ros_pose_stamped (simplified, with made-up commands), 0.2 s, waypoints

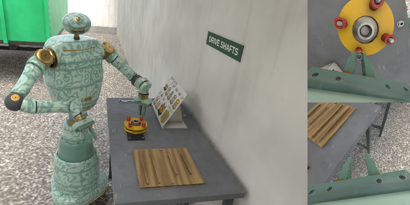R 456 -219 111, 70 4 -71, 6 -100 0, 33. L 462 191 133, 0 0 -100, -99 -15 0, 16. Base. Camera 1398 -995 890, -53 74 -40, 78 61 10
right_pose: {position: {x: 0.4558, y: -0.2190, z: 0.1113}, orientation: {x: -0.924, y: -0.025, z: -0.382, w: 0.012}}
right_gripper: {position: 0.0328}
left_pose: {position: {x: 0.4621, y: 0.1908, z: 0.1331}, orientation: {x: -0.759, y: 0.652, z: 0.001, w: 0.001}}
left_gripper: {position: 0.0165}
base: {forward: 0.0000, left: 0.0000, turn_left: 0.000}

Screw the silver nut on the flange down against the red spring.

right_pose: {position: {x: 0.4550, y: -0.2190, z: 0.1119}, orientation: {x: -0.924, y: -0.029, z: -0.381, w: 0.017}}
left_pose: {position: {x: 0.4624, y: 0.1897, z: 0.1338}, orientation: {x: -0.762, y: 0.647, z: 0.002, w: 0.001}}
left_gripper: {position: 0.0265}
base: {forward: 0.0001, left: 0.0000, turn_left: 0.000}
